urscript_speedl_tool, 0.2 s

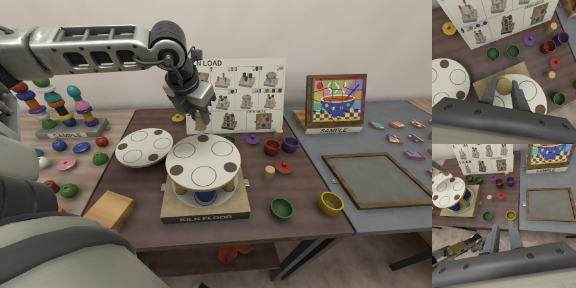R 330 196 134, -21 77 61, 95 1 32, 19. L -43 271 404, 19 93 32, 85 1 -53, 30. Base. Head 32 43. Camera 472, 0 68 74, 100 0 0

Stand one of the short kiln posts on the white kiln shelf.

speedl(in_tool([0.000, 0.000, 0.000, 0.00, 0.00, 0.00]), a=5) # right
rq_move(210) # right
speedl(in_tool([-0.027, 0.034, 0.019, 0.00, 0.00, 0.00]), a=5) # left
rq_move(205) # left
set_base([0.000, 0.000, 0.00])
set_head([0.00, 0.00])
